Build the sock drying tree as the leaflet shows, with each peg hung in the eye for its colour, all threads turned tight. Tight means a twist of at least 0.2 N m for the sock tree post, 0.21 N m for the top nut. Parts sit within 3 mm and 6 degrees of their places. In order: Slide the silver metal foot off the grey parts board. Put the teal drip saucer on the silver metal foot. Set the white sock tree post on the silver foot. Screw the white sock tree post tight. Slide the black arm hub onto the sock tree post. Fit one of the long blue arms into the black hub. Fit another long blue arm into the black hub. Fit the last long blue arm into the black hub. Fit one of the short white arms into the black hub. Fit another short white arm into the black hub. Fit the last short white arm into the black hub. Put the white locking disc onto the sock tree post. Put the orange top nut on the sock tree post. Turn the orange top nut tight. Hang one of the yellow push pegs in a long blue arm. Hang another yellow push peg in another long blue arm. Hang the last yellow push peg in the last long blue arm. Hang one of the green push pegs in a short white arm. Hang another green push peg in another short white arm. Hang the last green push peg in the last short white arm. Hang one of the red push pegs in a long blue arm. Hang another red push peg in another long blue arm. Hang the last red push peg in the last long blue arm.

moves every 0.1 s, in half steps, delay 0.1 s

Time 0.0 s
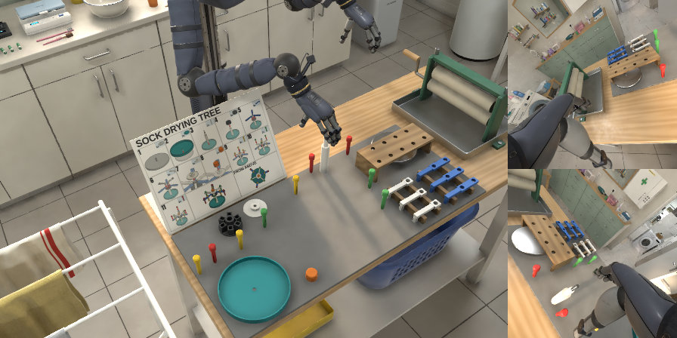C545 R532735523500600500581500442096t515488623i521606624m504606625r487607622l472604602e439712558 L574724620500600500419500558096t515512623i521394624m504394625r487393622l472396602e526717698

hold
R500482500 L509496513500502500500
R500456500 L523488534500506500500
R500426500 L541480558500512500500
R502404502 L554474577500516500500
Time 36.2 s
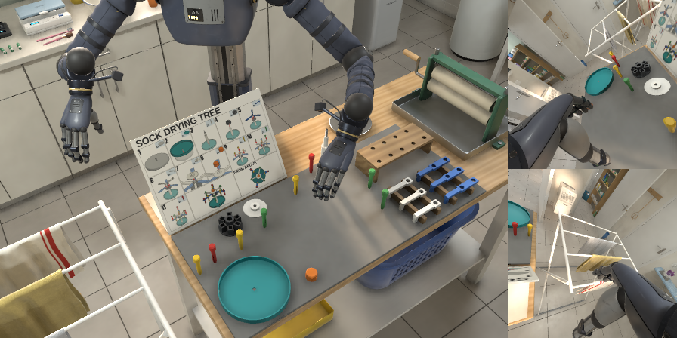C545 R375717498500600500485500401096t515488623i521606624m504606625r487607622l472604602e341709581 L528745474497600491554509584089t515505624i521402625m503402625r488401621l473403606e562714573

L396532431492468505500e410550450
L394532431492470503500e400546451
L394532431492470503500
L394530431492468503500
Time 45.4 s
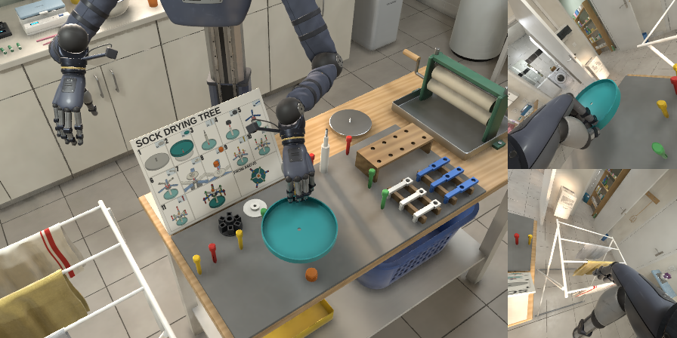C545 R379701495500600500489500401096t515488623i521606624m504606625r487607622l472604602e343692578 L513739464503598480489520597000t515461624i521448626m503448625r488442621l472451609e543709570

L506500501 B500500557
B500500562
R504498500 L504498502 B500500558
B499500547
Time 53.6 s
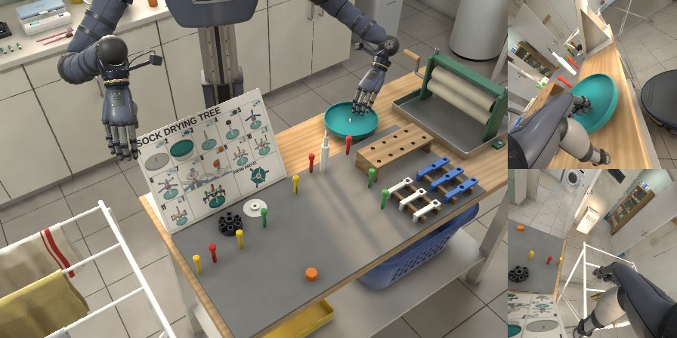C545 R410701482500600500512500401096t515488623i521606624m504606625r487607622l472604602e356692553 L581775605492599493558510581086t515504624i521403625m504404625r488402622l473403606e545695666

L484450473502504500500
L472440449504508502500
L462434430504510502500
L459430420506510503500
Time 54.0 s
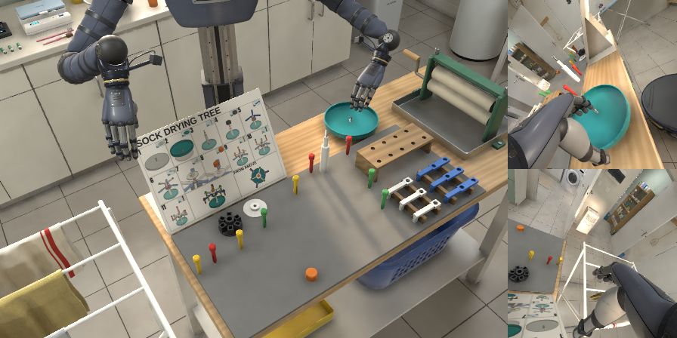C545 R410701482500600500512500401096t515488623i521606624m504606625r487607622l472604602e356692554 L575763595492600495562509578086t515504624i521403625m504404625r488402622l472402606e547692667

L459428416506510503500
L457428416504510502500
L455432418504508502500
L453436416506508503500
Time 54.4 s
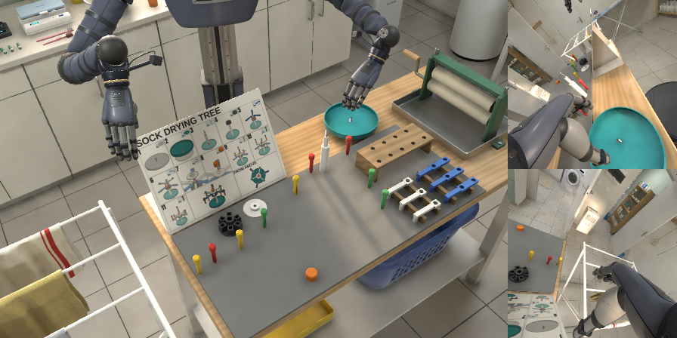C545 R410701482500600500512500401096t515488623i521606624m504606625r487607622l472604602e356692553 L566748577490600500567506574086t515504624i521403625m504404625r488402622l472402606e555691662

L451440412506508503500
L452446406506506503500
L450454403506504503500
L448462401506502503500
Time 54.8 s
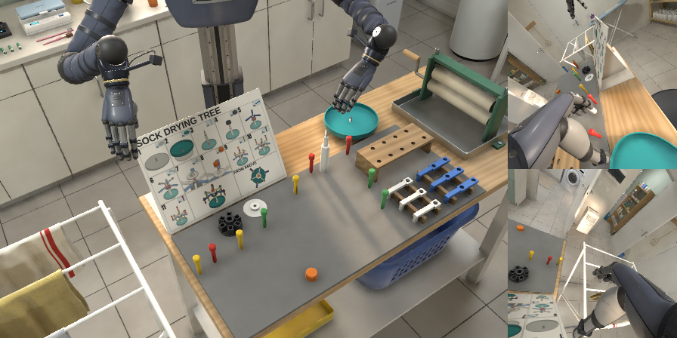C545 R410701482500600500511500401096t515488623i521606624m504606625r487607622l472604602e356692554 L555736558489599506571503570086t515504624i521403625m504404625r488402622l472402606e567692647

L446468401504502502500
L446472399504500502500
L448476405506500503500
L455480414
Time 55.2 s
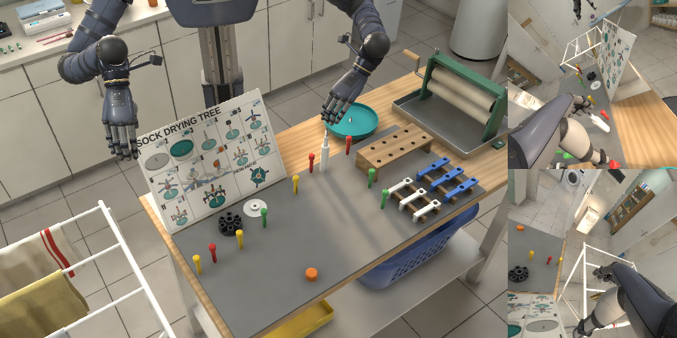C545 R410701482500600500511500401096t515488623i521606624m504606625r487607622l472604602e356692553 L544730537488599511572500570086t515504624i521403625m504404625r488402622l472402606e574693624

L467498437502500502500
L481522466
L489526487
hold
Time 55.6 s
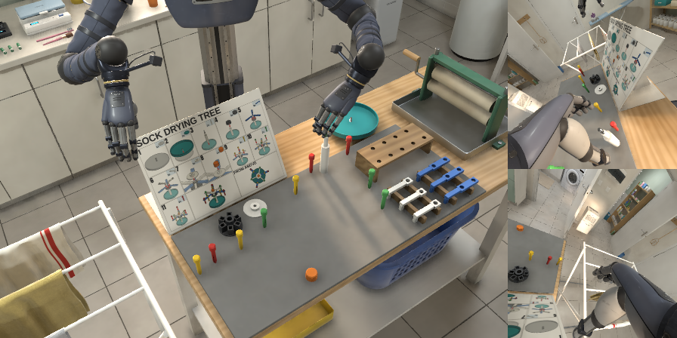C545 R410701481500600500512500401096t515488623i521606624m504606625r487607622l472604602e356692553 L539732528488598513572500570086t515504624i521403625m504404625r488402622l472402606e573697614

L500502500500500500500
hold
hold
Li500499500
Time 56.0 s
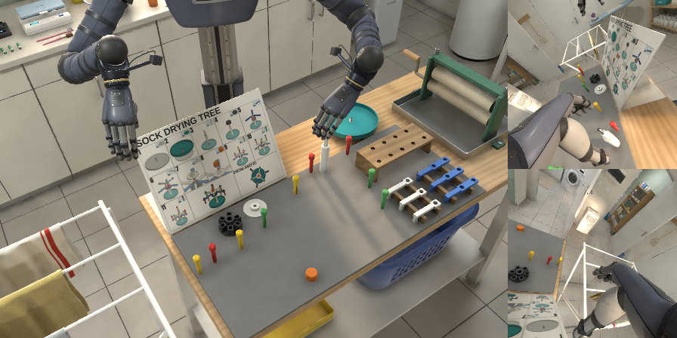C545 R410701482500600500512500401096t515488623i521606624m504606625r487607622l472604602e356692554 L539733528488598513572500570086t515504624i521403625m504404625r488402622l472402606e572697614

Lt500502500i501497500m500498500r500510500l500502501
L500500502t500505500i502494500m501495501r500532492l502523504
Lt500507499i502493500m502492501r502554465l506550492
Lt500506499i502495499m502492500r502545448l507556465
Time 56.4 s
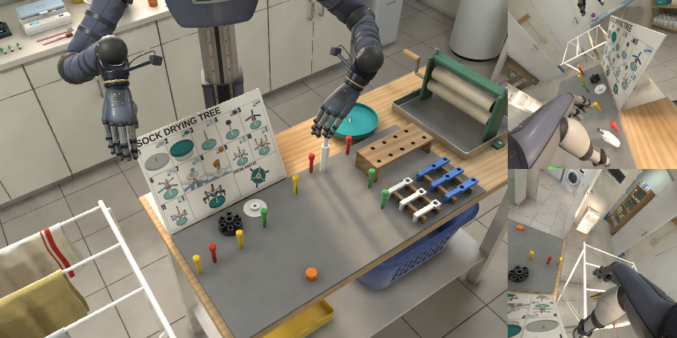C545 R410701482500600500512500401096t515488623i521606624m504606625r487607622l472604602e356692554 L539733528488598513572500570096t515509624i523397625m505399626r488437612l475428609e572697614

Lr502522457l504533451
Lr501504478l500508465
Li500497499l500499484
Lt500498501i500499500m500501500r500500497l501500496
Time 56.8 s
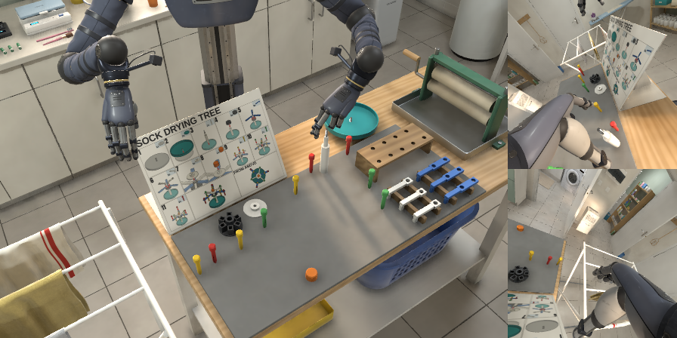C545 R410701482500600500512500401096t515488623i521606624m504606625r487607622l472604602e356692554 L539733528488598513572500570096t515512623i524397625m506394625r490460568l478461562e572697614

L500508500t500487501i500508500m500509500r500500498
L500522500t500484501i500512500m500512500
L500536502t500487501i500511500m500512500l500499499
L500546502500498500500i500511500m500512500
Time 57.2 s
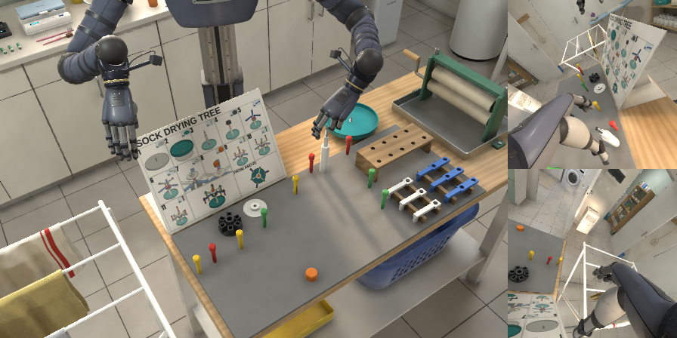C545 R410701482500600500512500401096t515488623i521606624m504606625r487607622l472604602e356692554 L539737528488598513572500570077t515498626i524408625m506405625r490460567l479461560e571698615

L500554502i500512500m500512500
L498558500t500500498i500511500m500512500
L500554500t500494499i500511500m500512500
L500548500t500491499i500512500m500512500
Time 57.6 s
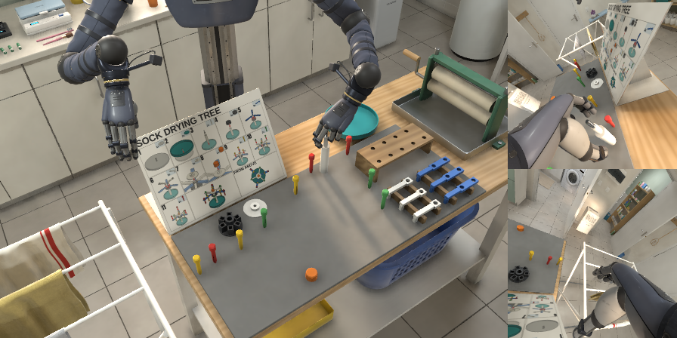C545 R410701482500600500512500401096t515488623i521606624m504606625r487607622l472604602e356692554 L539749528487598513571500570059t515494625i524421626m506420625r490460566l479461559e568701615

L500540502t500490500i500512500m500512500
L500530500t500489500i500513500m500512500
L500516500t500489500i500506500m500511500
L500506500t500489500i500506500m500505500
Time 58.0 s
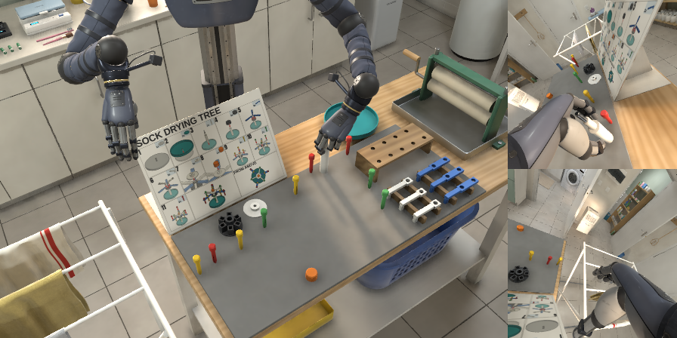C545 R410701482500600500512500401096t515488623i521606624m504606625r487607622l472604602e356692554 L539755528487598513571500570031t515481625i524436626m506435626r490460566l479461559e566703615

Lt500489500m500504500
Lt500495500i500502500m500501500
Lt500496499i499505499m500505499r500500499
L500482500t501489496i499509497m500509496r500500497l500500497
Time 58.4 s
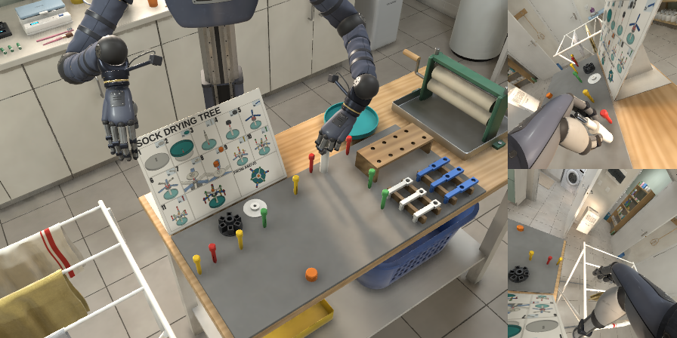C545 R410701482500600500512500401096t515488623i521606624m504606625r487607622l472604602e356692554 L539755528488598513571500570022t515474625i524438626m506437626r490460566l479461559e566703615

L500454502t502482494i498512496m500512495
L509430513502490496500t502481494i499509497m500509496r500500497
L521422532504476494500t502480495i498510497m499510497r500500497l501499498e524472544
L537430555506458495500r500500497l501499498e522468574
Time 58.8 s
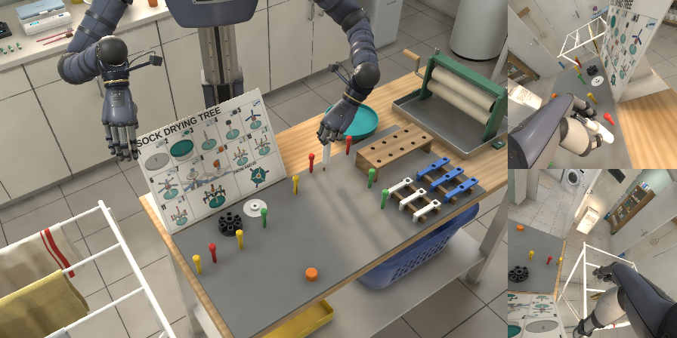C545 R410701481500600500512500401096t515488623i521606624m504606625r487607622l472604602e356692554 L541743531489599513565497576019t515473624i524440625m506440625r490460563l479460556e570698620

L552448577513444493500m499510496r500500497l501499498e514464598
L559464585515434491500t501481494r500500497l500500498e497468604
L559476585517432493500e478478598
L559492583518432496500r500499497l500500498
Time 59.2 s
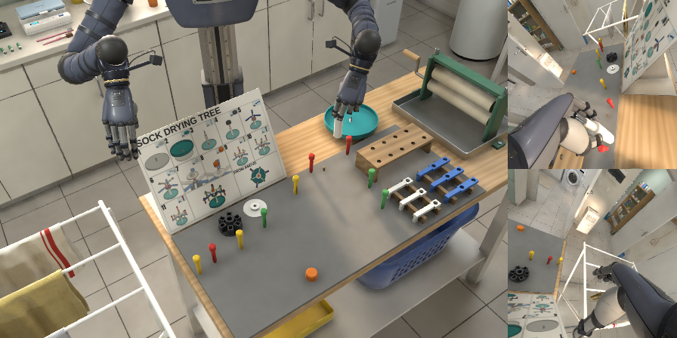C545 R410701482500600500512500401096t515488623i521606624m504606625r487607622l472604602e356692553 L553734548487598517524487596019t515473624i523440626m506440625r490460559l479460554e570692642

L559508581518430498500
L559522581518430500500
L559534581518430502500r500499499l500499499
L555542579516432503500
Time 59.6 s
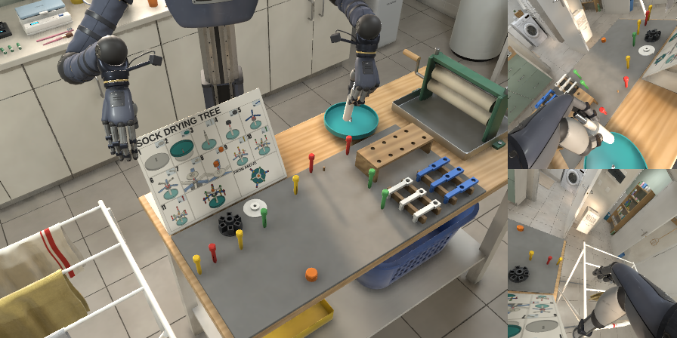C545 R410701482500600500512500401096t515488623i521606624m504606625r487607622l472604602e356692553 L565737566477595520474475593018t515473624i523440626m506440625r490459557l479459552e558692658

L554544575516436505500
L541542558512450505500r499499499l500499499
L523540534508470503500
L509530515504488502500
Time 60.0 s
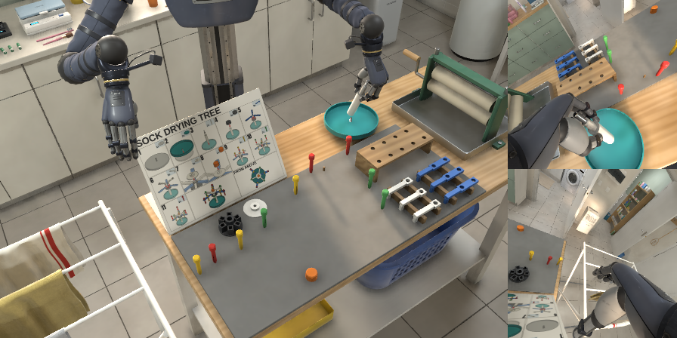C545 R410701482500600500512500401096t515488623i521606624m504606625r487607622l472604602e356692554 L573746578467593517444467576018t515473624i523440626m506440625r490458556l478458551e549694664

L502514504
hold
L500498500500500498500
hold
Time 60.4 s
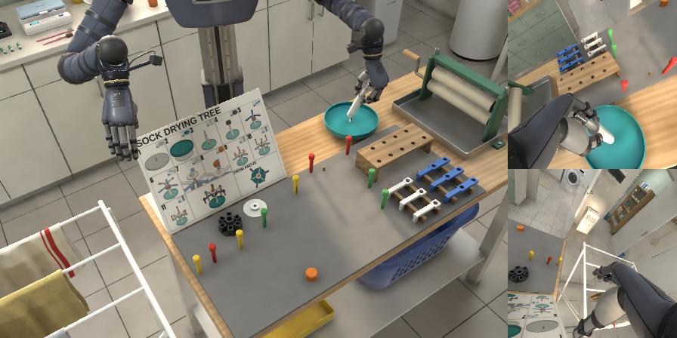C545 R410701482500600500512500401096t515488623i521606624m504606625r487607622l472604602e356692554 L574748578467593517443466575018t515473624i523440626m506440625r490458556l478458551e548695664

hold
L500504498
L500510496500500496500
L500510496
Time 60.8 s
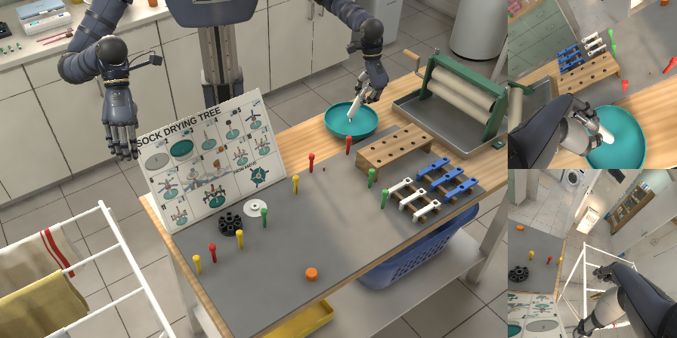C545 R410701482500600500512500401096t515488623i521606624m504606625r487607622l472604602e356692554 L574749578468593517442467575018t515473624i523440626m506440625r490458556l478458551e548695664

L500508498
L500506500
L498504500
L498504502
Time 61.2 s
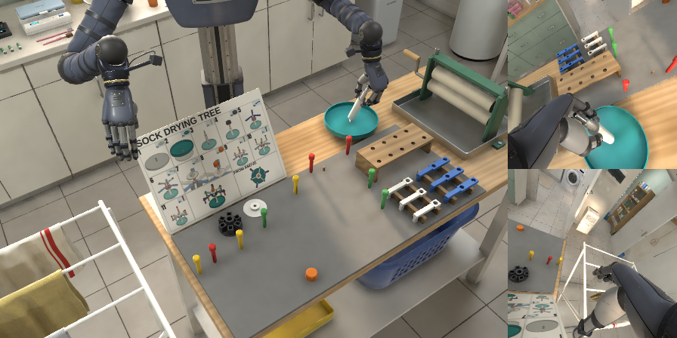C545 R410701482500600500512500401096t515488623i521606624m504606625r487607622l472604602e356692554 L574750578469593517442467575018t515473624i523440626m506440625r490458556l478458551e547696663

L498502504
L497502506t500481494m500510495r500499500
L498500504
L493500509493500493500
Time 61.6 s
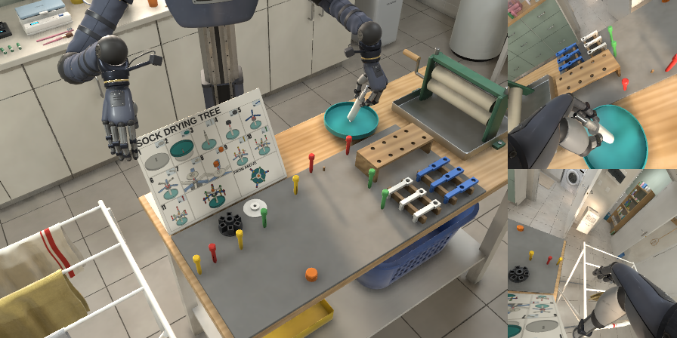C545 R410701482500600500512500401096t515488623i521606624m504606625r487607622l472604602e356692554 L573751578469593517442467575019t515473624i523441625m506440625r490457556l478458551e546696664

L484496519481500486500
L480494528473500482500
L477494530472500480500
L480496526476500480500
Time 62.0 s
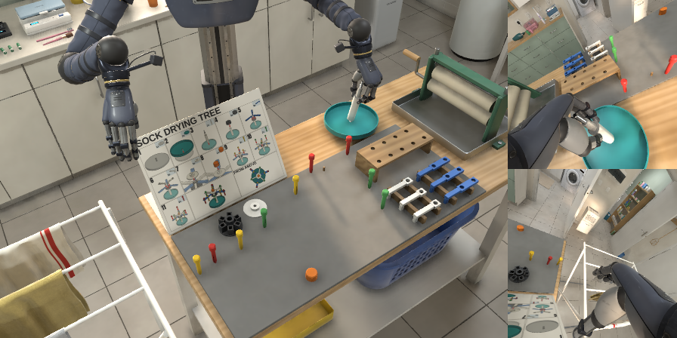C545 R410701482500600500512500401096t515488623i521606624m504606625r487607622l472604602e356692553 L570750583480598500439488579019t515474624i523441625m506440625r490457556l478458551e531693674

L484500521479500484500
L491502513485500491500
L497502506
hold
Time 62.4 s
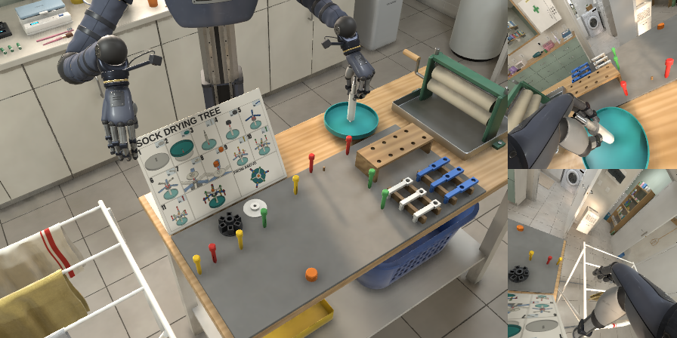C545 R410701482500600500512500401096t515488623i521606624m504606625r487607622l472604602e356692553 L568750585489599490439501579019t515474624i523441625m506440625r490457556l478458551e521690679

L500500500500500500500
hold
L498504500
L500508500
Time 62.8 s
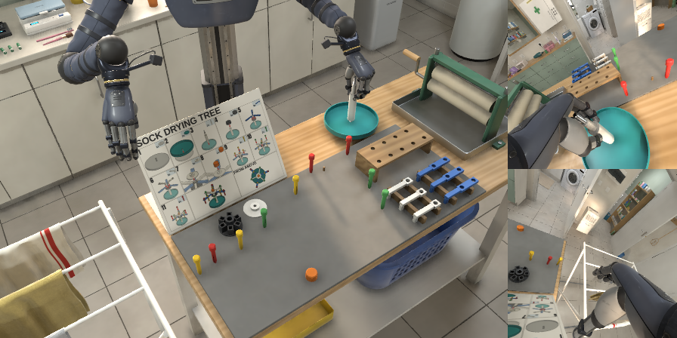C545 R410701482500600500512500401096t515488623i521606624m504606625r487607622l472604602e356692553 L568750585489599489439501579019t515474624i523441625m506440625r490457556l478458551e521690679

L500510500
L500508500500502498500
L500504500500524500500e541478510
L498500500502560500500e589456514
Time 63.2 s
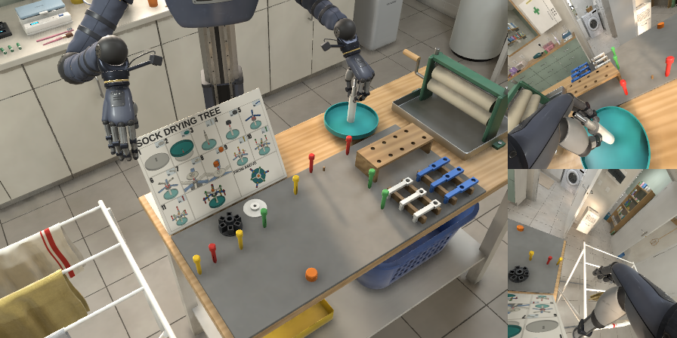C545 R410701481500600500512500401096t515488623i521606624m504606625r487607622l472604602e356692553 L568752585488599490444502583018t514473624i523440626m506439625r490457556l478458551e524689679

L500502500502588500500t502482495m500511495e630438505
L500502500500600500500e642436486
L500502500500604502500e602482463
L498500500502606502500e557538443
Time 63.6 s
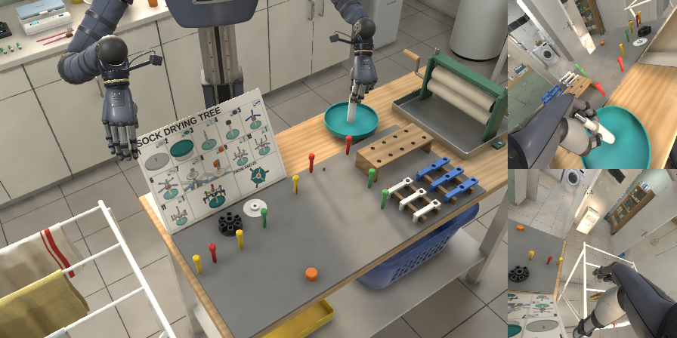C545 R410701482500600500512500401096t515488623i521606624m504606625r487607622l472604602e356692553 L568752585485599501510501599018t516473624i524440626m506439625r490457556l478458551e549679676

L498500500500608500500e560536433
L498500500500608500500
L498500500502606502500
L500500500502604502500
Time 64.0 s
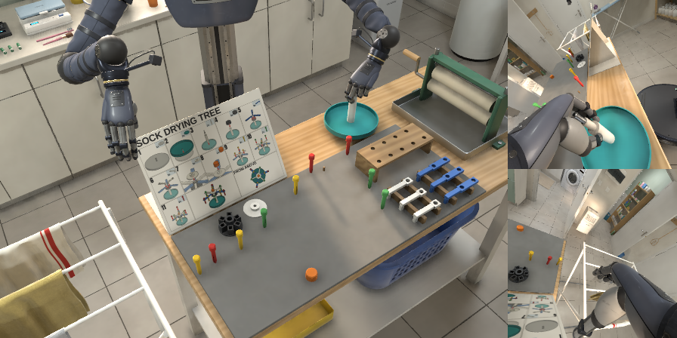C545 R410701482500600500512500401096t515488623i521606624m504606625r487607622l472604602e356692554 L568752585490599511578501562019t515473624i523440626m506440625r490457556l478458551e565682661

L500500500500604500500
L498500502500604500500
L500500502500600500500e565466415
L500500500502592500500
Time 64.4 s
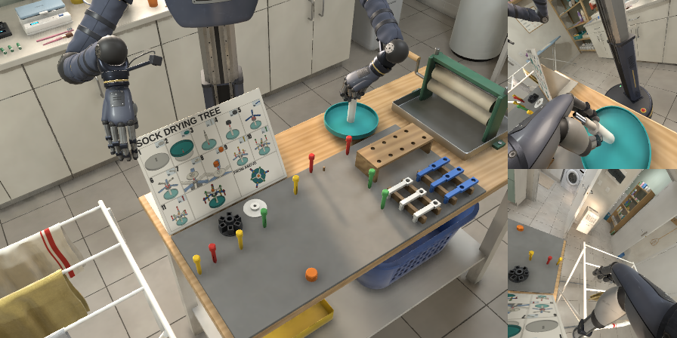C545 R410701482500600500511500401096t515488623i521606624m504606625r487607622l472604602e356692554 L568752585500599515600501491019t516473624i524440626m506440625r490457556l478458551e580676643

L502500500502564500500
L502500500500528500500
hold
L502500500498500500500
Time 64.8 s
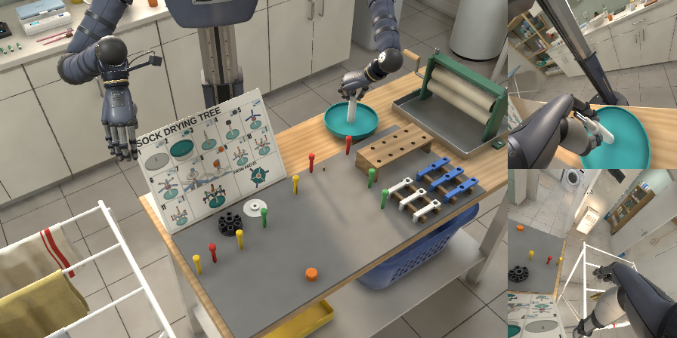C545 R410701481500600500512500401096t515488623i521606624m504606625r487607622l472604602e356692553 L568752586505599515593501462019t515473624i524440626m506439625r490457556l478458551e584674636

hold
Lt500484495
Lt500492498i499505498m500505498
Lt500501500i500499500m500499500
L502498500500494500500t500502500i500498500m500498500
